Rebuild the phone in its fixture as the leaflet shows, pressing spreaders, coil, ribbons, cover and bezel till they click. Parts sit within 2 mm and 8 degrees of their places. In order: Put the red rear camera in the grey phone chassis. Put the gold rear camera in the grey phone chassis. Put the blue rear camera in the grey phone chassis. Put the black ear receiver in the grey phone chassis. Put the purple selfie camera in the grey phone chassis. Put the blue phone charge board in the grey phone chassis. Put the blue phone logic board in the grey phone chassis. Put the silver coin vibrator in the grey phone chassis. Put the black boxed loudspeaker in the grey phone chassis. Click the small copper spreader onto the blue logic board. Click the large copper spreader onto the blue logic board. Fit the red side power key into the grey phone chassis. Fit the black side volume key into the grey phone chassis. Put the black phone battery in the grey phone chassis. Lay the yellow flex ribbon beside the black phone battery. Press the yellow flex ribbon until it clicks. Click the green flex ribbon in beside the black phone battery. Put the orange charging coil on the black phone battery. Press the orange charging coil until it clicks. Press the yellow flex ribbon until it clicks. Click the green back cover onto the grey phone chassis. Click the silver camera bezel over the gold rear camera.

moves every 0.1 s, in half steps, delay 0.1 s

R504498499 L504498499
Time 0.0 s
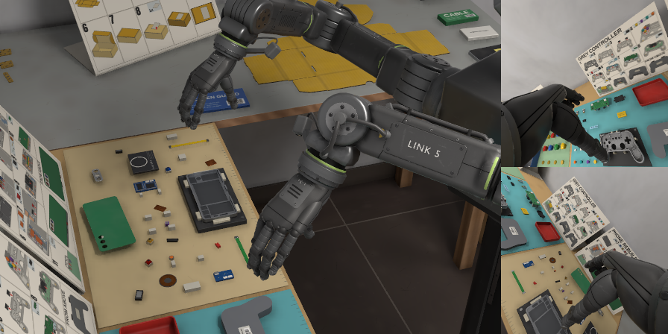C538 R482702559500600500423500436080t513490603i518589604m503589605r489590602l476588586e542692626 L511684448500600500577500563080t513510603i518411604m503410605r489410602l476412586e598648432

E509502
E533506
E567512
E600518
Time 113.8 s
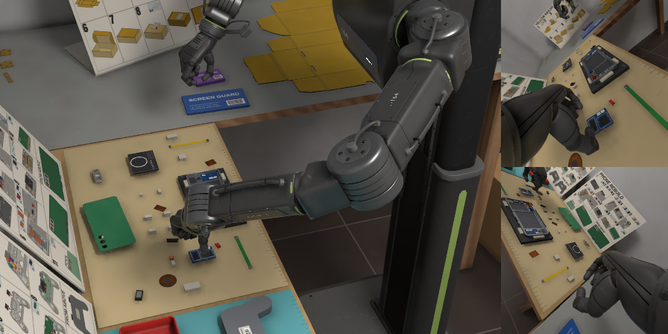C538 R470736642500600500422500437007t515525591i515554591m506536562r492534555l482533550e516665721 L473760530500600500538500408022t514484591i513436591m505463562r492466555l482467550e543681489

hold
hold
hold
L508510500498500499500
L512520502496500499500
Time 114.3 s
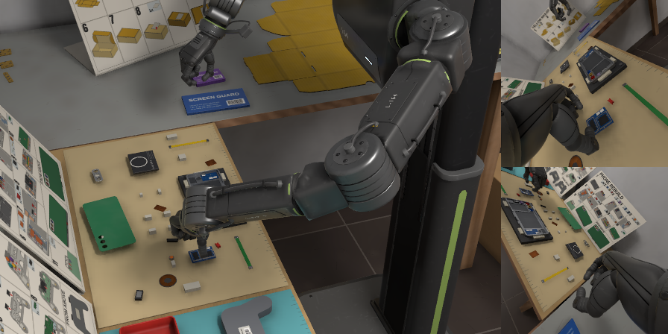C538 R470736642500600500422500437007t515525591i515554591m506536562r492534555l482533550e516665721 L473760530499600500537500407022t514484591i513436591m505463562r492466555l482467550e543682489

L513530504
L513532504496500499500e494508506
L510528503
L506522502
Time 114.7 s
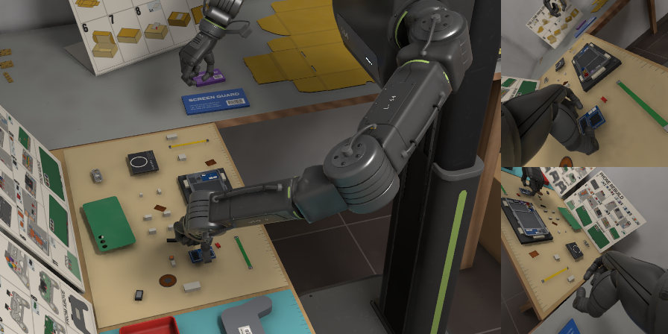C538 R470736642500600500422500437007t515525591i515554591m506536562r492534555l482533550e516665721 L475765531500600498537498407022t514484591i513436591m505463562r492466555l482467550e542683490

hold
hold
hold
L503500499t500497500i500503501
Lt501495500i501505501
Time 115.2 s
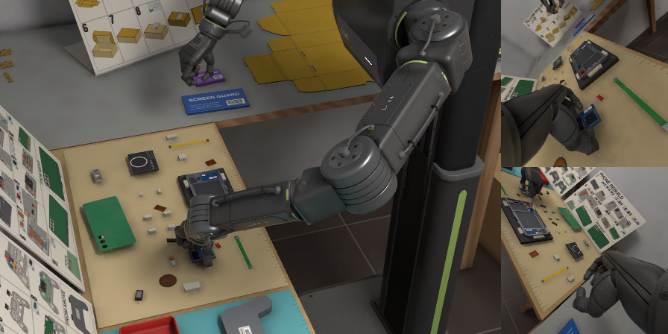C538 R470736642500600500422500437007t515525591i515554591m506536562r492534555l482533550e516665721 L475767531500600498537498407022t514484591i513436591m505463562r492466555l482467550e542684490

Li501505500
Li501506500
Lt500501499i500502499
Lt499499499i500503499m500500498r500500498l501500498
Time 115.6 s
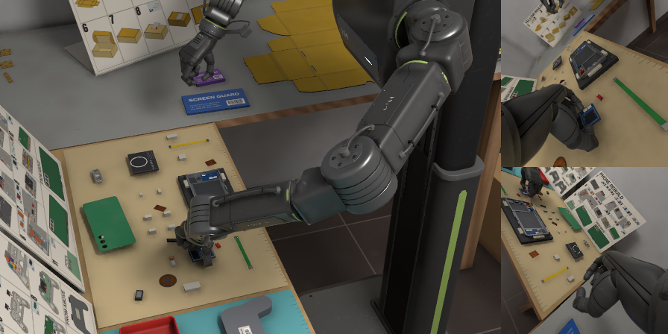C538 R470736642500600500422500437007t515525591i515554591m506536562r492534555l482533550e516665721 L475767531500600498537498407016t514481591i514441592m505463562r492466555l482467550e542684490

Li500503498m500500497
L502492501t500496499i500503499r500500497l501500498
L502486501m500500497l500500498
L502480501r500500498l500500498
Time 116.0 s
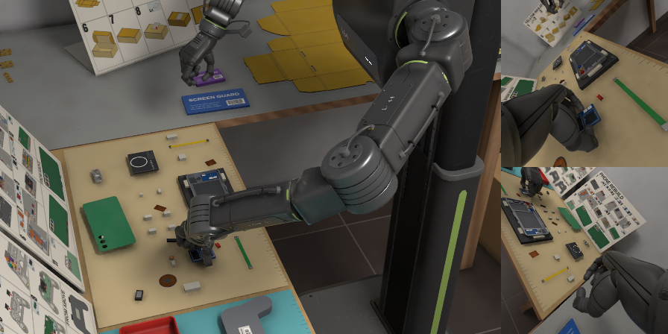C538 R470736642500600500422500437007t515525591i515554591m506536562r492534555l482533550e516665721 L475767531500600497537498407016t514481591i514441592m505463559r492466553l483467548e542684490

L503480499m500500497r500500498l500500498
L503484499
hold
hold
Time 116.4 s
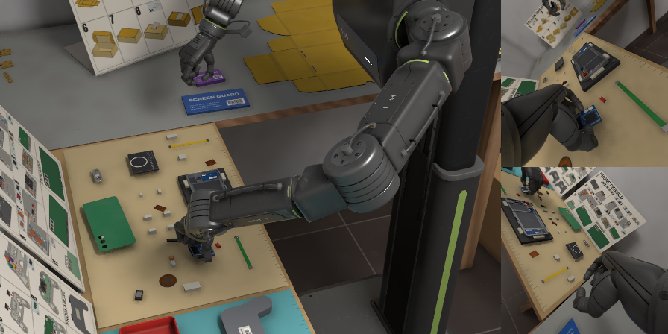C538 R470736642500600500422500437007t515525591i515554591m506536562r492534555l482533550e516665721 L475764531500600497537498407016t514481591i514441592m505463556r492466551l482467546e542682489

Li501505499r500499499l500499499
hold
hold
L503486505
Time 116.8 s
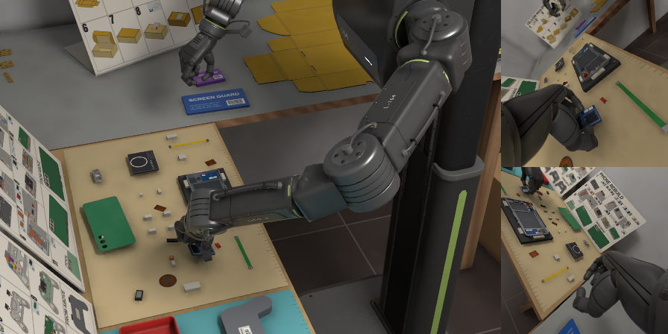C538 R470736642500600500422500437007t515525591i515554591m506536562r492534555l482533550e516665721 L475764531500600497537498407016t514481591i514441592m505463556r492465550l482466545e542682489

L505476512
L511472537501500498500
L518478562501502496500e484480505
L528488591501504496500e471480514
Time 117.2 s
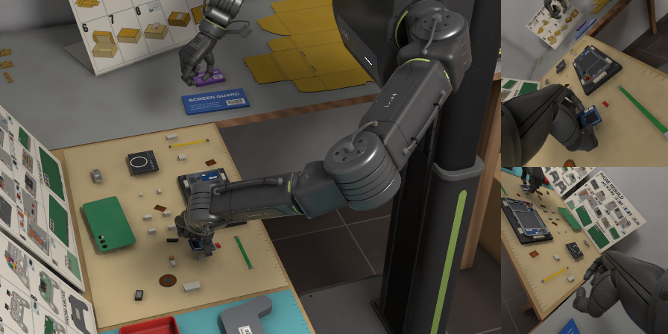C538 R470736642500600500422500437007t515525591i515554591m506536562r492534555l482533550e516665721 L476761534501600498537497407016t514481591i514441592m505463556r492465550l482466545e542680489

L531494608499504496500
L534498618500504494500
L536498614502504494500
L530500593501504496500
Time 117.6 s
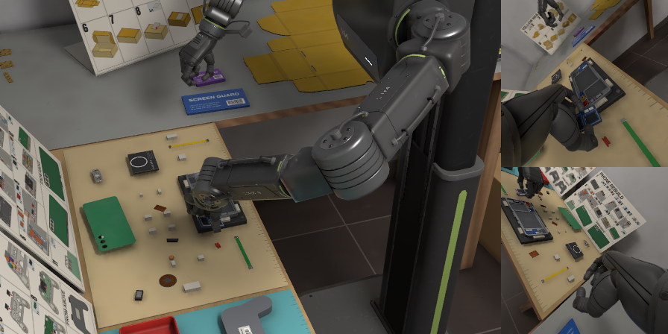C538 R470736642500600500422500437007t515525591i515554591m506536562r492534555l482533550e516665721 L481760551504600497535496406016t514481591i514441592m505463556r492465550l482466545e535677493

L522504570501504496500
L513508540
L509512519
L505512506
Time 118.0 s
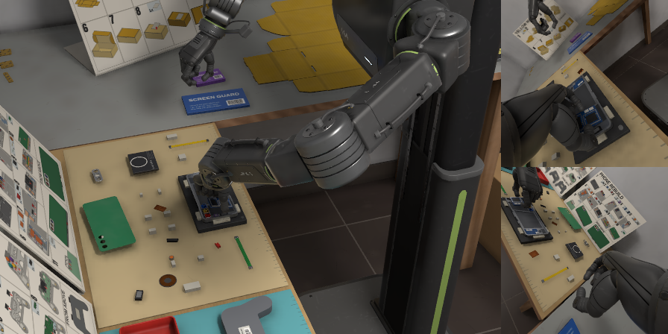C538 R470736642500600500422500437007t515525591i515554591m506536562r492534555l482533550e516665721 L484761563505600497533496406016t514481591i514441592m505463556r492465550l482466545e531677496

L504510501
L503506499
L503504499
hold
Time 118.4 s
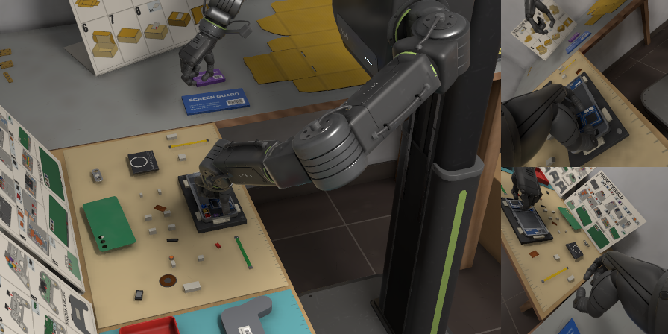C538 R470736642500600500422500437007t515525591i515554591m506536562r492534555l482533550e516665721 L484762563506600498533496406016t514481591i514441592m505463556r492465550l482466545e531678497

hold
hold
L501502498506500495500
L499504497510498488500
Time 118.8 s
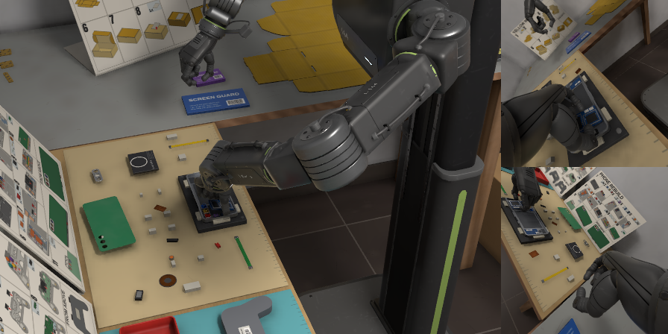C538 R470736642500600500422500437007t515525591i515554591m506536562r492534555l482533550e516665721 L484763563506600498533496406016t514481591i514441592m505463556r492465550l482466545e531679497

L499504497508498488500
hold
L503500503
L505500504
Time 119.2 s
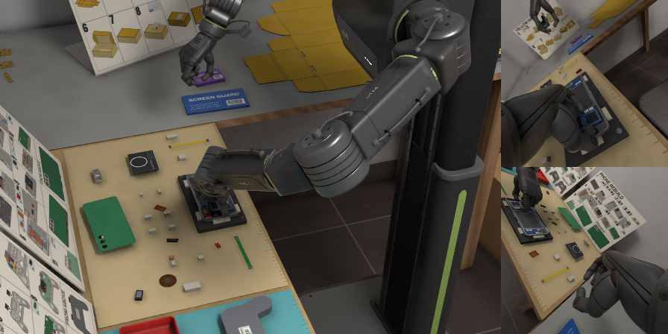C538 R470736642500600500422500437007t515525591i515554591m506536562r492534555l482533550e516665721 L484763563512599502533498406016t514481591i514441592m505463556r492465550l482466545e532681497

hold
Lt500498499i500503498
Lt500499500i500501500
Lt500501500i500499500
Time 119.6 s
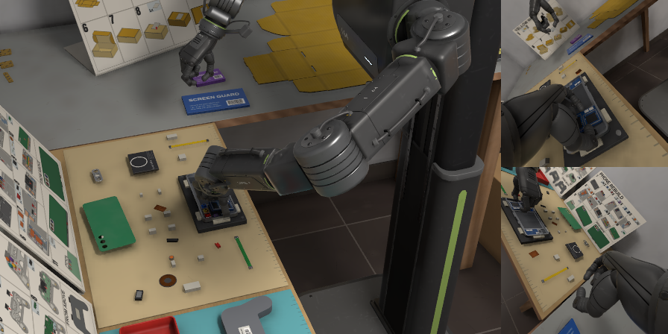C538 R470736642500600500422500437007t515525591i515554591m506536562r492534555l482533550e516665721 L484764563512599502533498406016t514481591i514441592m505463556r492465550l482466545e531681497

Lt500502500i500498500
Lt500503500i500497500
Lt500501500m500500503r500500502l500500501
L502498501m500500505r500502503l500500502
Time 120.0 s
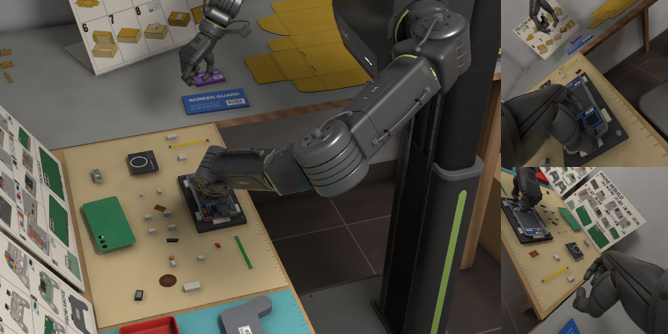C538 R470736642500600500422500437007t515525591i515554591m506536562r492534555l482533550e516665721 L484764563512599502533498406019t514483591i514439592m505463557r492465550l482466545e531681497

L502490501i500500499l500500503e496490501
L502482501499500502500m500500503r500501502e496484499
L499470497500500508500r500499503l500501502e500474492
L495462496497500516500m500500501l500501502
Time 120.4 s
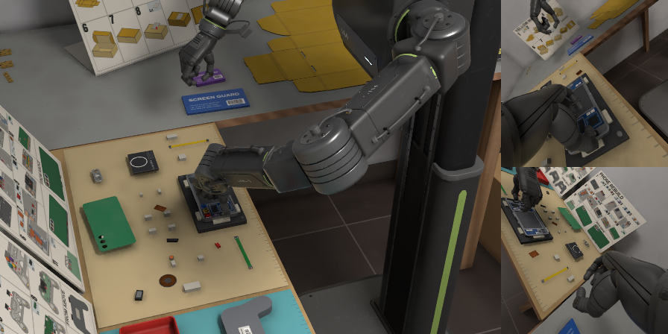C538 R470736642500600500422500437007t515525591i515554591m506536562r492534555l482533550e516665721 L484761564510599502533498406019t514483591i514439591m505463561r492467554l482467548e531679497

L494464494498500520500m500500501
L495470496497500518500
L497480497498500512500
hold
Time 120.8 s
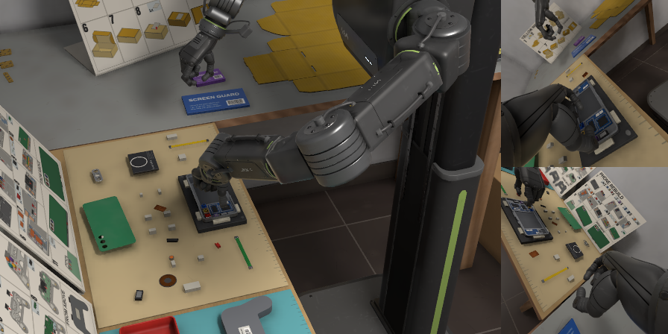C538 R470736642500600500422500437007t515525591i515554591m506536562r492534555l482533550e516665721 L482756563500600500533500406019t514483591i514439591m505463562r492466555l482467550e532674495

hold
hold
hold
L495500488500496500500t500495500i500505500
L487502475500490500500
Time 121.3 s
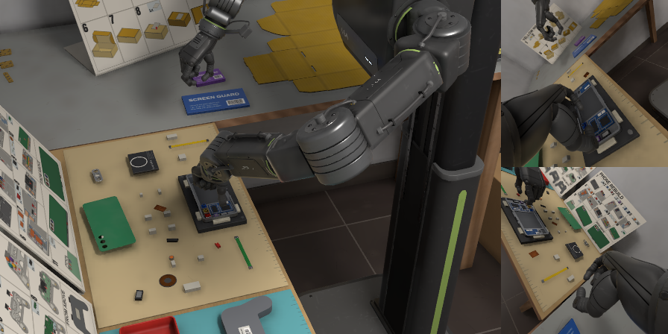C538 R470736642500600500422500437007t515525591i515554591m506536562r492534555l482533550e516665721 L482756562500600500534500406017t514482591i514440591m505463562r492466555l482467550e532674495

L473502454500480500500i500505500
L460502435500470500500i501505500
L446502418500464500500t500498500
L439504408500458500500e514502490
